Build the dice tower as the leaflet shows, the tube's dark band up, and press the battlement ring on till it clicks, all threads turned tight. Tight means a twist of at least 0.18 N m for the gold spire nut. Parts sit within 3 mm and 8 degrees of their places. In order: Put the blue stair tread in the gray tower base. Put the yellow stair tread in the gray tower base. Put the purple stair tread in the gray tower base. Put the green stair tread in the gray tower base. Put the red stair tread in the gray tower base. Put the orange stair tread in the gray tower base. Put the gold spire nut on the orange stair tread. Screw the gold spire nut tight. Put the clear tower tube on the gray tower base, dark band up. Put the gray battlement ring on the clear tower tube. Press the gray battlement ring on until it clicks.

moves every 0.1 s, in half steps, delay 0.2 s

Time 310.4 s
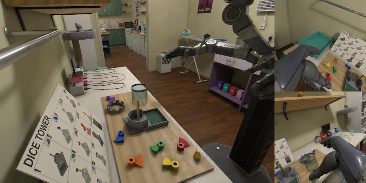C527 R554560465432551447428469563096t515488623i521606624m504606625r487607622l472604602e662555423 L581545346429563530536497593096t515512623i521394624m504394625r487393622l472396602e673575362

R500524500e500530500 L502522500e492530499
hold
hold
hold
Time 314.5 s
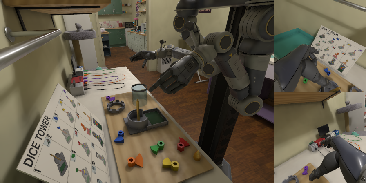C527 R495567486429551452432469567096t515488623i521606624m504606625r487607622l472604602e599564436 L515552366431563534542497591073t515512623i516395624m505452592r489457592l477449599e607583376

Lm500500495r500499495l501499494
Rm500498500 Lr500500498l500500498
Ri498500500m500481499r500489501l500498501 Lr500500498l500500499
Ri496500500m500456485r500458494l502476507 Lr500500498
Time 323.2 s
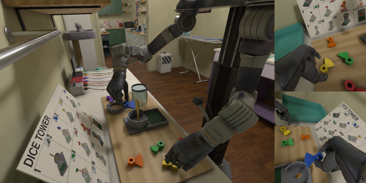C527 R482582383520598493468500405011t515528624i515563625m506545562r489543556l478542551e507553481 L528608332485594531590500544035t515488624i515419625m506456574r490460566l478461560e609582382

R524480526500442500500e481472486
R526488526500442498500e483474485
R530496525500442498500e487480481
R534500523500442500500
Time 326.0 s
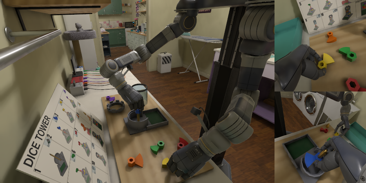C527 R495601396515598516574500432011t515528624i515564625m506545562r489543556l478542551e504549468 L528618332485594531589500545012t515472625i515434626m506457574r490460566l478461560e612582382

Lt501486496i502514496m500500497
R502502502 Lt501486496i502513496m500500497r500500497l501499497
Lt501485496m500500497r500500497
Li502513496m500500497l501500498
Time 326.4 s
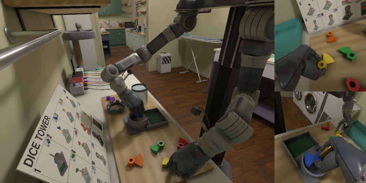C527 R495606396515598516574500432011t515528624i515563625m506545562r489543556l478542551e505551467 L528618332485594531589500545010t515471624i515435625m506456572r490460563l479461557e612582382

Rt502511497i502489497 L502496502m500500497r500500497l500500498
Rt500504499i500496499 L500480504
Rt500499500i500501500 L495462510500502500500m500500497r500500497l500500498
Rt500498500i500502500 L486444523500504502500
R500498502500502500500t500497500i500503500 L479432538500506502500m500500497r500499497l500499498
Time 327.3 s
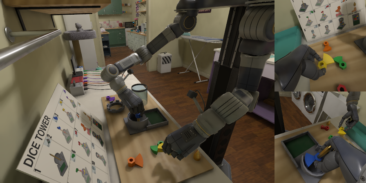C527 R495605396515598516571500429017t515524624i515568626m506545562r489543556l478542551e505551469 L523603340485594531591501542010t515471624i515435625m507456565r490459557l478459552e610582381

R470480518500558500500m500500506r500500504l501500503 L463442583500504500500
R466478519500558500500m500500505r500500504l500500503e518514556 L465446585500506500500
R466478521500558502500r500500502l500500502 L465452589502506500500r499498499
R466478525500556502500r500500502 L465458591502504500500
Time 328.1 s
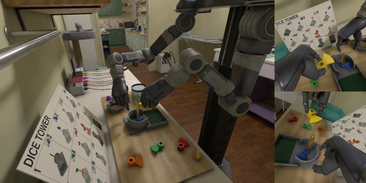C527 R482597403521598499497500400035t515512624i515581626m506543574r490541564l478540558e514559491 L507580377487594532593500536011t515471624i515435625m507455563r490457556l478458551e596583377

R475490536502558500500l500499501 L466502553500504500500
R477492538502558500500 L473504534502504502500
R479496538500556500500 L487502517502502502500
R483498541500556500500 L498500506
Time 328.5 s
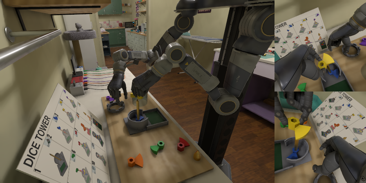C527 R475595410519598490454500411035t515512624i515581626m506543574r490541566l479539559e522564498 L498578393489594532595500533011t515471624i515435625m507455563r489457556l478458551e586582378

R484500543502558500500
R486502543502558500500
R486506543500558500500
R486508543500558500500e537520487
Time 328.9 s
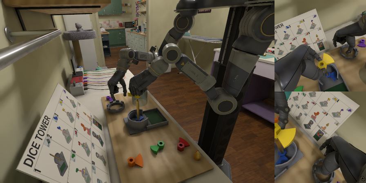C527 R470594419513598483420500439035t515512624i515581626m506543574r490540566l478539560e532570500 L496578396489594533595500532011t515471624i515435625m507455563r489457556l478458551e585582379

R486508543502556500500
R489508541502556500500
R487508541502558500500
R485508539502558500500
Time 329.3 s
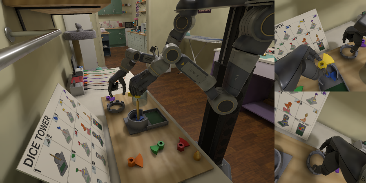C527 R466596429504598479402500479035t515512624i515581626m506543574r490540566l478539560e541575497 L496578396489594533595500532011t515471624i515435625m507455563r489457556l478458551e585582379

R483510539502558500500
R481512539502558500500e485498489
R479512536500558500500e477492492
R479512536500558500500e471490490
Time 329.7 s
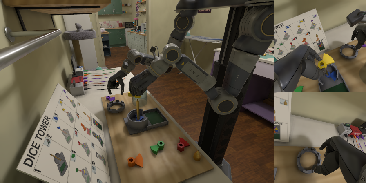C527 R462598438495598480403500523035t515512624i515581626m506543574r490540566l478539560e544578492 L496578396489594533595500532011t515471624i515435625m507455563r489457556l478458551e585582379

R479512534502558500500e465490487
R477512534502558500500e461488485
R477512534500558500500e457484483
R477514534500558500500
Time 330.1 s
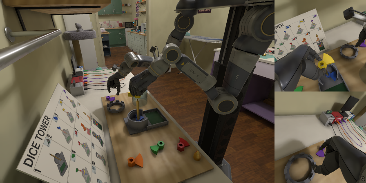C527 R457601446487598484422500563035t515512624i515581626m506543574r490540566l478539560e538576490 L496578396489594533595500532011t515471624i515435625m507455563r489457556l478458551e585582379

R477514532500556500500
R477514532500556500500
R477514532500558500500
R477514530500554500500
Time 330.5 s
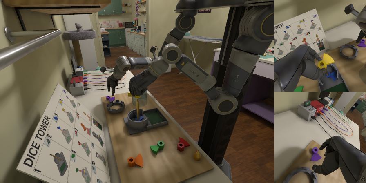C527 R451604454482598491456500590035t515512624i515581626m506543574r490540566l478539560e529573485 L496578396489594533595500532011t515471624i515435625m507455563r489457556l478458551e585582379

R482512525500540500500
R488508519500526500500
R495502510500514500500
hold
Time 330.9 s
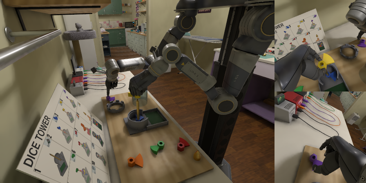C527 R445608461480598498494500600035t515512624i515581626m506543574r490540566l478539560e521568479 L495578396489594533595500532011t515471624i515435625m507455563r489457556l478458551e585582379

hold
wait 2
L502500498
L502500496
R502498498
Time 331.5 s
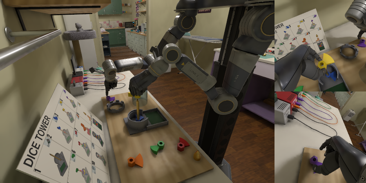C527 R445608462480598500500500600035t515512624i515581626m506543574r490540566l478539560e520567478 L496578396489594533595500532011t515471624i515435625m507455563r489457556l478458551e585582379

hold
hold
hold
R500514500t501505500i500495500 L502504500500498500500
R500530500502500502500 L502510500
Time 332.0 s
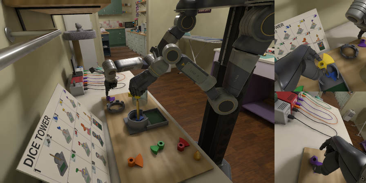C527 R445608462480598500500500600035t515512624i515581626m506543574r490540566l478539560e520567478 L496578395489594533595500532011t515471624i515435625m507455563r489457556l478458551e585582379

R500536500t500505500i500495500 L502516500500498500500
R500532500t500504500i500495500 L502520500
R502524500t500504500i500494500 L502518500
R502516500i500494500 L502516500
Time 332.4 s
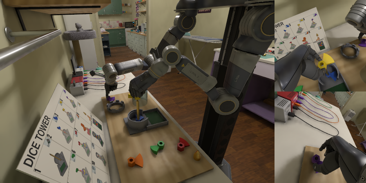C527 R444614462479598501500499600028t515517624i515577626m506543574r490540566l478539560e520567477 L495580395488594532594500533011t515471624i515435625m507455563r489457556l478458551e587582378

R502508500t500504500i500494500 L504518500
Rt500504500i500494500 L504520500
R502498500i500494500 L502530500
Rt500504500i500494500 L502546500
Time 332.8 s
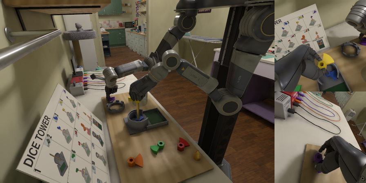C527 R444618462479598500500499600021t515521624i515570626m506543574r490540566l478539560e521567477 L495585395488594532594500533011t515471624i515435625m507455563r489457556l478458551e590582378

Rt499504500i500494500 L502564500
Rt499504500i500494500 L504576500
Rt500502500i500496499 L504570500
Rt501508498i501491497m500500499r500500499l501501498 L502558500
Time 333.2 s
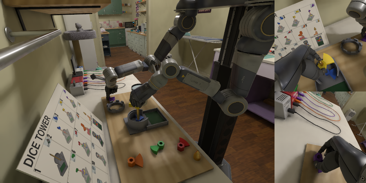C527 R444618462479598500500500600014t515525624i515564626m507543574r490540566l478539560e521568477 L495595395489594532594500533010t515471624i515435625m507455563r489457556l478458551e596583377

Rt502513496i502487495m500500497r500500497 L502544500
Rt502515496i503486495l501501497 L502530498
Rt501516496i502486495m500500497r500500497 L502516500
Rm500500497r500500497l501500498 L502504500
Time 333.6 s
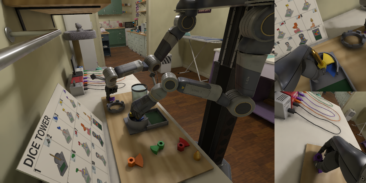C527 R444618462479598500500500600012t515525624i515561625m507543573r490540565l479539558e521568477 L496608395489594533594500533010t515471624i515435625m507455563r489457556l478458551e601583376

Rm500500497l501500498
Rm500500497r500500497l500500498
R502496500500498500500e496496506 Lt501490497i502510497
R504490500500488500500t502516496m500500497r500501497l500500498 Lt500497499i500504499
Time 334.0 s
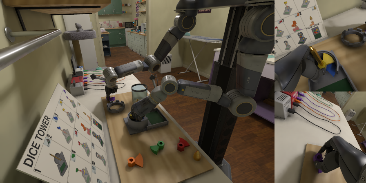C527 R444618462479598500500500600012t515525624i515561625m507543569r490540561l479540556e521568477 L496611395488594532594500533010t515471624i515435625m507455563r489457556l478458551e602583376

R504480498500476500500 Lt500501500i500499500
R508472495500460500500m500500497r500501497l500501498 Lt500502500i500498500
R513466491500448500500 L502496498t500503500i500497500
R521466484500444500500 L505486490t500504500i500496500
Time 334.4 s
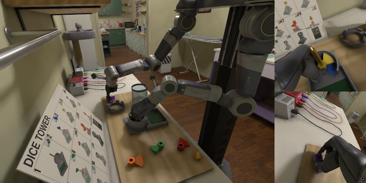C527 R444616462479598498490500600012t515525624i515561625m507544566r490541558l479540553e522568480 L495611395488594532594500533012t515472624i515434625m507455563r489457556l478458551e602583376

R526466476500442500500m500501498r500501499l500501499e545520534 L508476479500502500500t500512500i500488500m500501505r500502504l501502503
R528470470500442500500e544518530 L511468463506516500500t500513500i500488500m500501506r500501503l500501503
R528474470500442500500e546518522 L518464449512532503500m500500506r500502507l500501504
R531476468500442500500e547518516 L534472432516544503500i500496500m500500506r500500504l500501502
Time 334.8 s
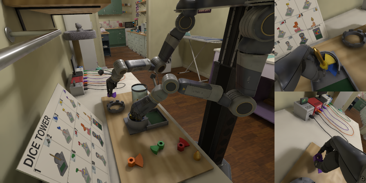C527 R448609458482598490451500587012t515525624i515561625m507544564r490541557l478541552e532574487 L496608393489594533595500533020t515477624i515428625m507456563r490457556l478458552e602583376

R531478466500444500500e543514514 L548486422520552502500m500500506r500501503l501502504
R533480467500444500500e539512511 L555500420522556500500r500500502
R533480467500442500500e537510509 L555512420522558500500r500500502l501500504
R531480466498442500500e529506508 L551518418520558496500r500500502l501500502
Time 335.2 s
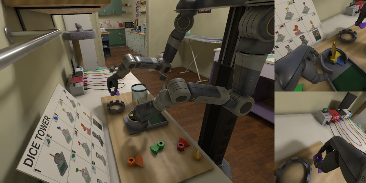C527 R454603451488598483418500558012t515525624i515561625m507545563r490542556l478542551e542577491 L503602379500589545600499503034t514487624i515419625m507456572r490459562l478460556e599583377

R531480468498442500500e521502510 L545520419521556494500r500500502
R531482466500442500500e511500513 L533522436517548493500
R531482466500442500500e501496516 L521522458511536493500r500501501
R531480468500442500500e490492521 L512514479504520494500
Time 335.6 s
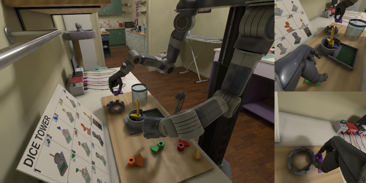C527 R461599443496598479402500518012t515525624i515561625m507545563r490542556l478542551e549579493 L515605362522581555592500461035t514488624i515419625m507456574r490459565l479461559e582581371

R533480469500442500500e482488525
R531480466500444500500e472484526
R531480464500444500500e464480525
R531480464500442500500 L500500500500500500500
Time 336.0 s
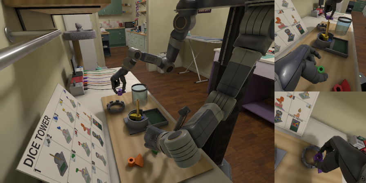C527 R468595435505598480404500474012t515525624i515561625m507545563r490542556l478542551e548577497 L518608356534577554584500446035t514488624i515419625m507456574r490460566l479461559e575578365

R529480464498442500500
R529478464498442500500 L502500500
R529478464500442500500
R529478462500444498500
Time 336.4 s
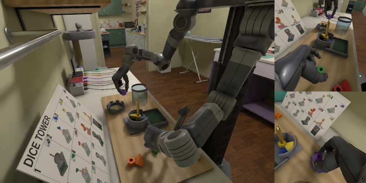C527 R475591428513598484424499435012t515525624i515561625m507545563r490542556l478542551e539573502 L518609356534577554584500446035t514488624i515419625m507456574r490460566l479461559e575578365

R529478462498444498500
R527480462498442500500
R527480460500442500500e439460483
R527480460500444500500e438458475
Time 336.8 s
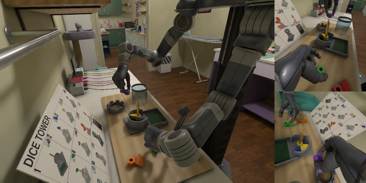C527 R481586420519598491459500409012t515525624i515561625m507545563r490542556l478542551e527566502 L518609356534577554584500446035t514488624i515419625m507456574r490460566l479461559e575578365

R527480460500444500500
R527480458498444500500
R527482458498444500500
R526486456500442500500
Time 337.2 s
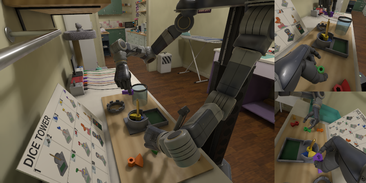C527 R487582411521598501502500400012t515525624i515561625m507545563r490542556l478542551e514557497 L518609356534577554584500446035t514488624i515419625m507456574r490460566l479461559e575578365

R526486456500442500500
R523490460500444500500
R521492466500446500500
R516494471498454500500e479462438
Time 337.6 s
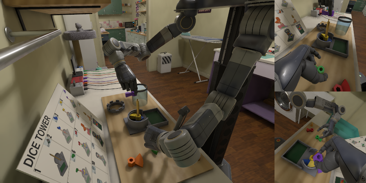C527 R492579402519598509545500410012t515525624i515561625m507545563r490542556l478542551e504549483 L518609356534577554584500446035t514488624i515419625m507456574r490460566l479461559e575578365

R512496481498464500500
R507498493500480500500
hold
hold
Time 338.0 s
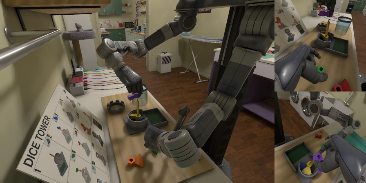C527 R495578395515598515573499432012t515525624i515561625m507545563r490542556l478542551e500542470 L518609356534577554584500446035t514488624i515419625m507456574r490460566l479461559e575578365

hold
hold
L502498502
R502500502
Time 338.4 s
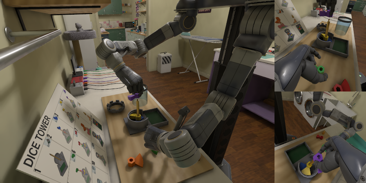C527 R495578395515598515575499434012t515525624i515561625m507545563r490542556l478542551e500541469 L518609356534577554584500446035t514488624i515419625m507456574r490460566l479461559e575578365

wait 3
R504506500500500502500 L500514502t500495500i500505500
R504514500500500504500 L498530502
R504518502 L500536500t500495500i500505500
R502520502 L500532500t500496500i500505500
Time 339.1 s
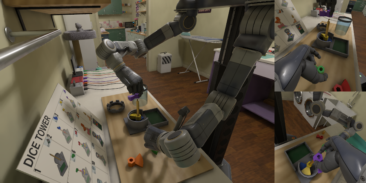C527 R495579395514598515575500433012t515525624i515561625m507545563r490542556l478542551e500542469 L518610356534577554584500446034t514487624i515420625m507456574r490460566l479461559e575578365

R502520502 L502524500t500497500i500505500
R502518502 L502518502500500500500t500497500i500505500
R502516502 Lt500496500i500505500
R502518500 Li500505500
